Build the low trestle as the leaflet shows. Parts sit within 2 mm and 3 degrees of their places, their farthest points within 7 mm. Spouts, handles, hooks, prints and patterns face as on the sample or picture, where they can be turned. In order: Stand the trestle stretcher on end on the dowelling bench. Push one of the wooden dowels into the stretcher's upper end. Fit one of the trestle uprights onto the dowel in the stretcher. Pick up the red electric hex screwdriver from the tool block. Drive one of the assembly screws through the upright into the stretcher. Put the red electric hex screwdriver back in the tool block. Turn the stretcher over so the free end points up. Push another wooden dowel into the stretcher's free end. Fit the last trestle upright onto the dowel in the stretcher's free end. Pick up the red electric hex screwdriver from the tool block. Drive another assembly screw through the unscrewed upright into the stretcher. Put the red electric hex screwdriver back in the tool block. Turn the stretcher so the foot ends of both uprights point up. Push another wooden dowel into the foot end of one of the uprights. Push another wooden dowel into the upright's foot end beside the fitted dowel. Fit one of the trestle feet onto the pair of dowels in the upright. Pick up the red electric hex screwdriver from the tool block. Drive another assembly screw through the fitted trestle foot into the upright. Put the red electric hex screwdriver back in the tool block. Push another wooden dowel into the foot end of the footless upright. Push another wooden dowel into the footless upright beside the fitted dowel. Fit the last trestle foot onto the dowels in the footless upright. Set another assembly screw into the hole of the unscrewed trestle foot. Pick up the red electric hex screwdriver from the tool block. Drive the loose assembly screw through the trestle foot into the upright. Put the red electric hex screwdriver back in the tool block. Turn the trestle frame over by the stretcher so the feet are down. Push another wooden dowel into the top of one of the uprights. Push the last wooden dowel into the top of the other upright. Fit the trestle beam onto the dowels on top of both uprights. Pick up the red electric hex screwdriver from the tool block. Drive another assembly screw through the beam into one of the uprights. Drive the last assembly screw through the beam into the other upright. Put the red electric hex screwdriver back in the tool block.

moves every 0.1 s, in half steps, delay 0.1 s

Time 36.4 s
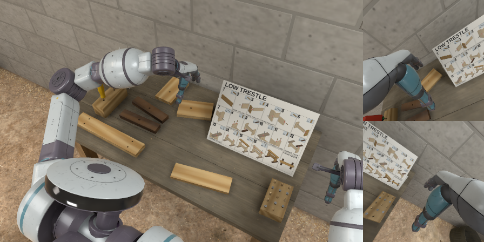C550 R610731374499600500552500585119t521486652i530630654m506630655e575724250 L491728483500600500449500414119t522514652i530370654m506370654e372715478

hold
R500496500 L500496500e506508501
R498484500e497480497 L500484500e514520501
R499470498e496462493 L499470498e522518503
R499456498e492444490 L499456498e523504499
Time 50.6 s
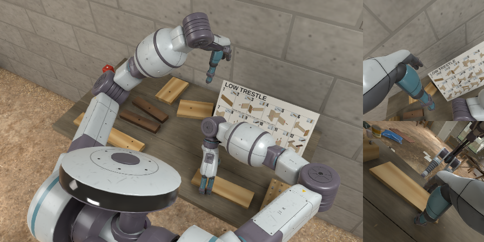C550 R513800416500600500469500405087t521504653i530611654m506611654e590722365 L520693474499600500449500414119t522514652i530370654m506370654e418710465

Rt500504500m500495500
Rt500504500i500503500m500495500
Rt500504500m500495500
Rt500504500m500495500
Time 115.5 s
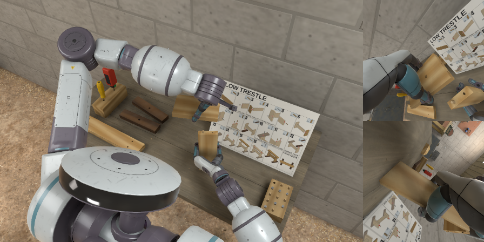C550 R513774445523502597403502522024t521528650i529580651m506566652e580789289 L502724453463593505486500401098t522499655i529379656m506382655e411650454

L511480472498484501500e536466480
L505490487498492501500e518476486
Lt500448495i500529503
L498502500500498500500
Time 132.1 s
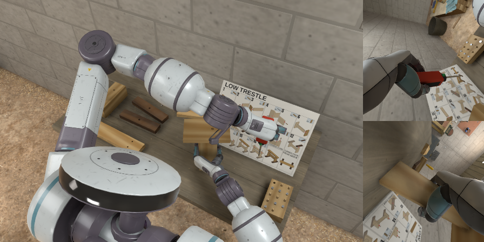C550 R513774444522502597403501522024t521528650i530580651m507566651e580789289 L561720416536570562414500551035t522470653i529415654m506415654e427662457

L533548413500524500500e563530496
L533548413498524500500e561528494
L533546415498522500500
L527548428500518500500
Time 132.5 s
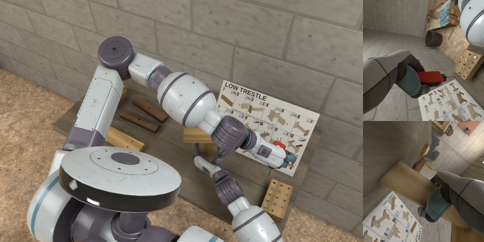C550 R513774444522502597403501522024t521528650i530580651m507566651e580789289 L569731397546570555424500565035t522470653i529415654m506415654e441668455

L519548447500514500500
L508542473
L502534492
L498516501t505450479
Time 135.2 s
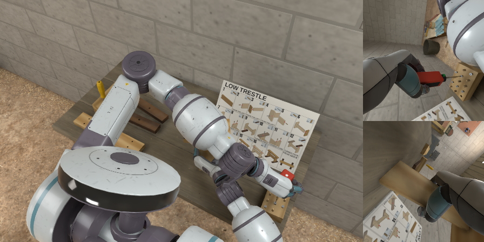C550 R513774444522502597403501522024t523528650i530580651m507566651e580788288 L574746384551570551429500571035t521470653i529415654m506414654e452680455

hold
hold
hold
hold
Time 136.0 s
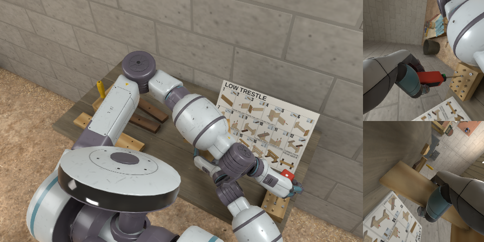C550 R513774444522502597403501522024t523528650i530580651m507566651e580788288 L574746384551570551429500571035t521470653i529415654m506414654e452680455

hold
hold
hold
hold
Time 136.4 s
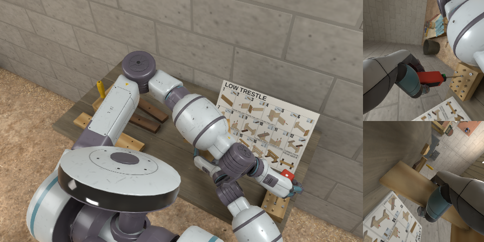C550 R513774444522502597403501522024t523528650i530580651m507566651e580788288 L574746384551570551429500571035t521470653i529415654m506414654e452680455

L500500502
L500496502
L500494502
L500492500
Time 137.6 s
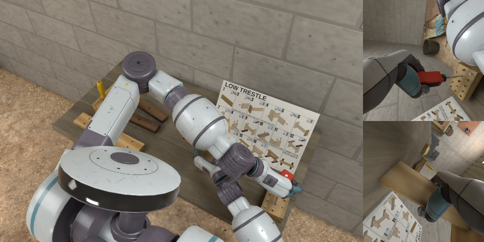C550 R513774444522502597403501522024t522528650i530580651m507566651e580788288 L574747384550570551429500571035t521470653i529415654m506414654e452680455

hold
L500486500
L500472500
L500462500e493468496
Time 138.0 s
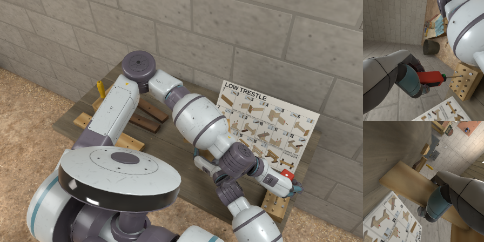C550 R513774445522502597403501522024t522528650i530580651m507566651e580788288 L574744384550570551429500571035t521470653i529415654m506414654e451678455

L500458500e491464496
L500452500e489456493
L500450500e489458493
L500454500e489462493
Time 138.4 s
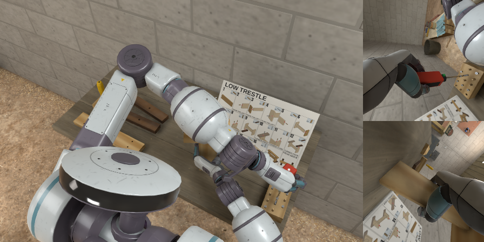C550 R513774444522502597403501522024t522528650i530580651m507566651e581789289 L574733384551570551429500571035t521470653i529415654m506414654e449670453

L498462500e491470494
L500476500e495482497
L500490500e499492498
Le500500500
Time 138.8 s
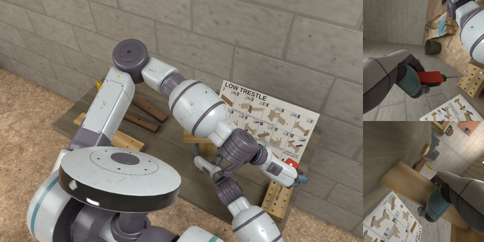C550 R513774444522502597403501522024t522528650i530580651m507566651e581789289 L574729384551570551429500571035t521470653i529415654m506414654e448666452

hold
hold
hold
hold
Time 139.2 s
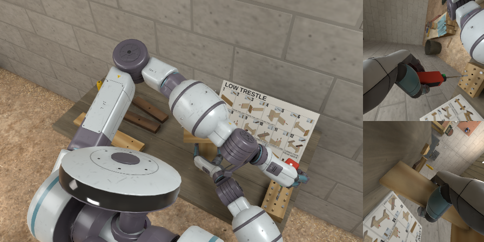C550 R513774444522502597403501522024t522528650i530580651m507566651e581789289 L574729384551570551429500571035t521470653i529415654m506414654e448666452

L498478501
L493456504e481462493
L480434516500494500500e465448494
L465420527500490500500e448444496
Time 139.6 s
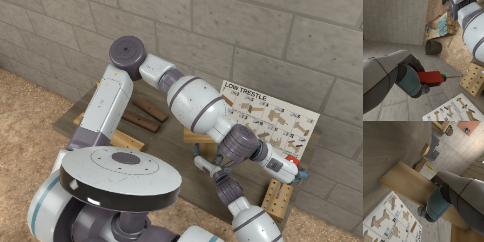C550 R513774444522502597403501522024t522528650i530580651m507566651e581789289 L571719387549570552427500569035t521470653i529415654m506414654e444659451

L457412535500488500500e435440495
L454412536500488500500t507450479m500518494e432440492
L456412537500488500500e431444489
L456410537500488500500e431450488
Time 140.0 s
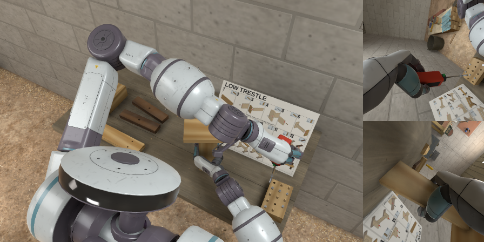C550 R513774444522502597403501522024t522528650i530580651m507566651e581788289 L561700395545570556422500562035t522470653i529415654m505415654e429647450

L456410537500488502500e434462490
L454410536500488502500e446490503
L453412540500488500500e448496504
L450418544500486500500e451504507
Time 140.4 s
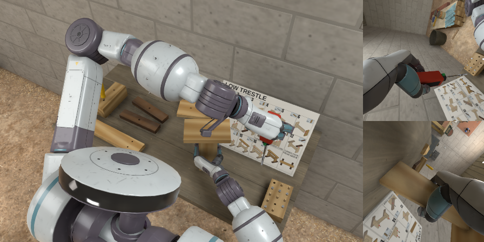C550 R513774444522502597403501522024t522528650i530580651m507566651e581788289 L552683402540570559417500557035t523470653i529415654m505415654e416643450

L444426546500486500500e448514510
L438440553500486500500
L430454561500486500500
L423468566500486500500
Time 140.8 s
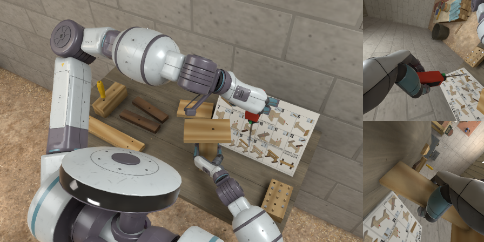C550 R513774444522502597403501522024t522528650i530580651m507566651e581789289 L538669413535570563412500548035t523470653i529415654m505415654e402645451

L418486567500486502500t504450479e411516501
L420496567500486502500e408518498
L425500562502488500500e417524496
L433506556502490500500e427528497
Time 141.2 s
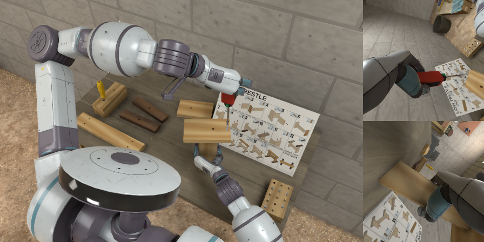C550 R513774444522502597402501522024t522528650i530580651m507566651e581788289 L521668428529570566408500540035t523470653i529415654m505415654e382651452

L457518533500492502500e453520499
L485528513
L500524502
hold
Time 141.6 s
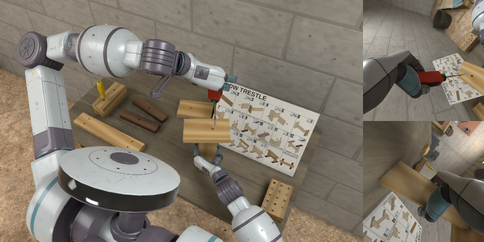C550 R513774444522502597403501522024t522528650i530580651m507566651e581789289 L515673433526570566407500537035t522470653i529415654m505415654e376655452

L500498498
hold
hold
hold
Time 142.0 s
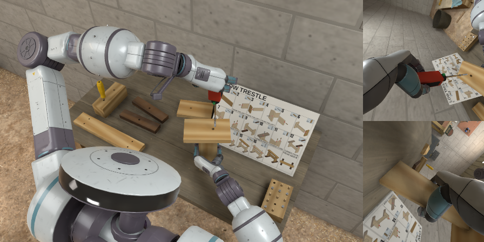C550 R513774444522502597403501522024t522528650i530580651m507566651e581789289 L515672433526570566407500536035t522470653i529415654m505415654e376654452

hold
L499512506
L496522509
L494526509
L496520507t503450479
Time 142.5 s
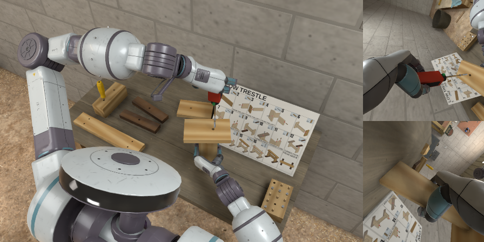C550 R513774444522502597403501522024t522528650i530580651m507566651e581789289 L514676434526570566407500536035t522470653i529415654m505415654e375657453

L500516502
L500512498
L500506498
hold
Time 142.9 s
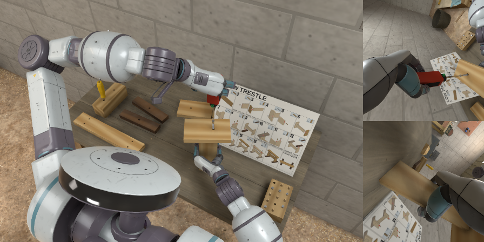C550 R513774444522502597403501522024t522528650i530580651m507566651e581789289 L514679434526570566407500536035t521470653i529415654m505415654e375659453

hold
hold
hold
L500490500
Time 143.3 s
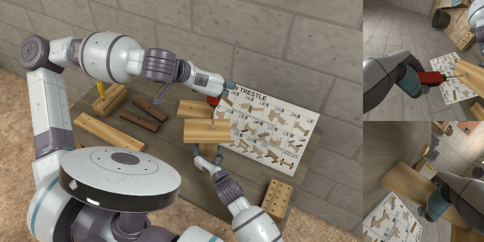C550 R513774445522502597403501522024t522528650i530580651m507566651e580789289 L514680435526570566407500536035t521470653i529415654m505415655e375659453

L500482498
L500476498e497486495
L498476500e498486493
L498478500e499490496
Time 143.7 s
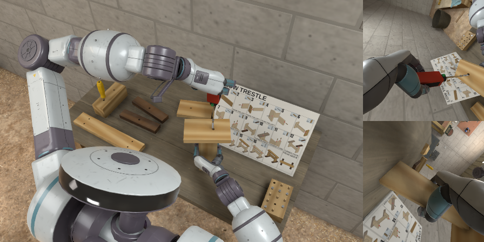C550 R513774444522502597403501522024t522528650i530580651m507566651e580789289 L514676434526570566407500536035t521470653i529415654m505415655e375657452

L500482500e500494498
Le500494498
hold
hold
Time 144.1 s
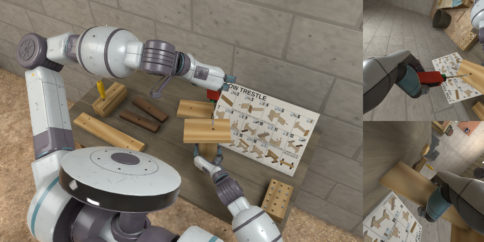C550 R513774444522502597403501522024t522528650i530580651m507566651e580789289 L514673435526570566407500536035t521470653i529415654m505415655e375656452

hold
hold
hold
hold
L503510497
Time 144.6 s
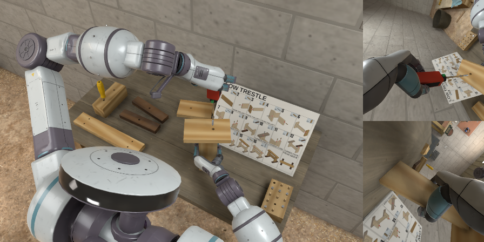C550 R513774444522502597403501522024t522528650i530580651m507566651e580789289 L514673435526570566407500536035t521470653i529415654m505415655e375656452

L505522495
L505524497
L504518499
L500514500
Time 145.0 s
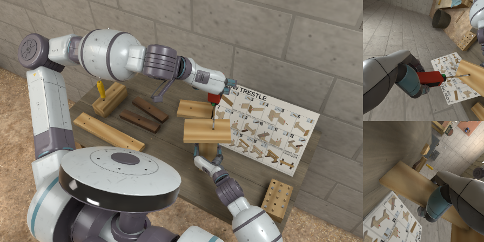C550 R513774444522502597403501522024t522528650i530580651m507566651e580789289 L515678434526570566407500536035t521470653i529415654m505415655e376657453

L500510500
hold
hold
hold
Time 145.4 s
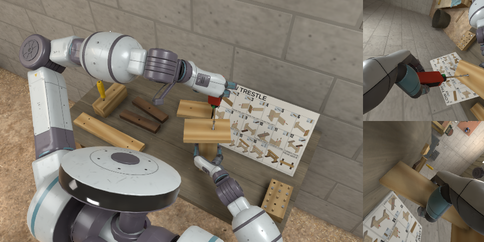C550 R513774444522502597403501522024t522528650i530580651m507566651e580789289 L515679434526570566407500536035t521470653i529415654m505415655e376658453

L498508500
L498514500
L500510500
hold
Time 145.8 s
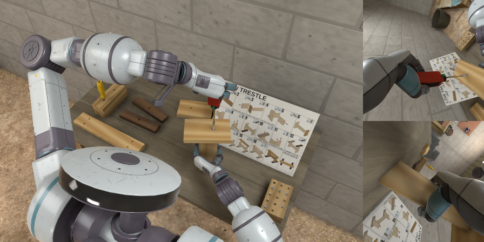C550 R513774444522502597403501522024t522528650i530580651m507566651e580789289 L515681434526570566407500536035t521470653i529415654m505415655e376659454

L500500498
hold
L498500500
L500508500
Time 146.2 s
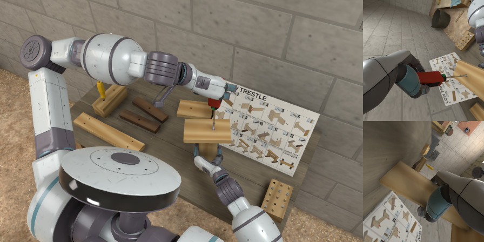C550 R513774444522502597403501522024t522528650i530580651m507566651e580789289 L515682434526570566407500536035t521470653i529415654m505415655e376659454

L500516500
L500518500e496504501
L498516500e494500499
L498516500
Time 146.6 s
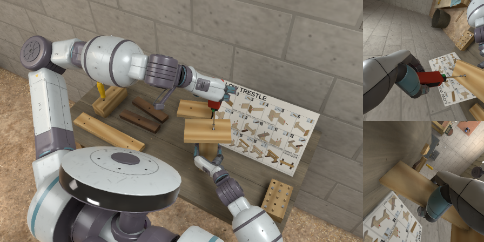C550 R513774444522502597403501522024t523528650i530580651m507566651e581789288 L515684434526570567407500536035t520470653i529415654m505414655e375660454

hold
L501516504
hold
L501516504
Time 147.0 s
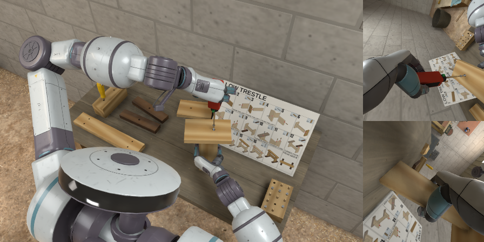C550 R513774444523502597403501523024t523528650i530580651m507566651e580789288 L515684433526570567407500536035t520470653i528415654m505414655e375660454

hold
hold
Rt502543486i500485497m499491497 L499516504
hold
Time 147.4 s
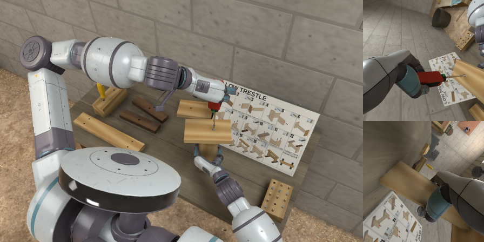C550 R513774444523502597403501523024t522528650i530580651m507566651e580789288 L515685434526570567407500536035t520470653i528415654m505415655e375660454

Lt507451479i501535486m501518493
Rm501492497 L501514502
hold
L500514502
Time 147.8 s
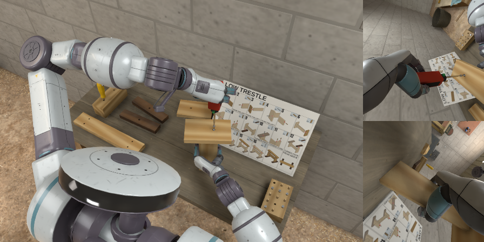C550 R513774444523502597403501523025t522528650i530581651m506566652e580789288 L515685434525570567406500535035t521470653i529415654m505415654e375660454

hold
hold
L501512504
L501512502
